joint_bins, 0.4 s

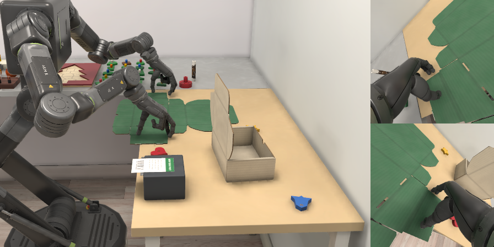R joints 33 54 -52 125 30 -78 57, 400 -210 824, -8 0 -100, 100 5 -8, 92, tips 15 -7 124, 23 98 127, 6 100 125, -10 40 66, -21 39 60. L joints 27 41 -36 118 29 -88 44, 428 207 829, -13 -1 -99, -99 0 13, 56, tips 15 -11 124, 24 -81 125, 6 -82 125, -10 -40 66, -22 -39 60. Torso joints 296. Base. Camera 429 -1575 1455, 5 91 -40, 100 -5 1

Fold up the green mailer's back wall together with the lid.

120 118 112 157 85 142 124 249 128 128 128 128 128 128 128 129 127 128 128 128 128 128 128 183 95 127 69 150 106 109 135 128 128 128 128 128 128 128 128 128 128 128 128 129 128 128 128 128 128 128
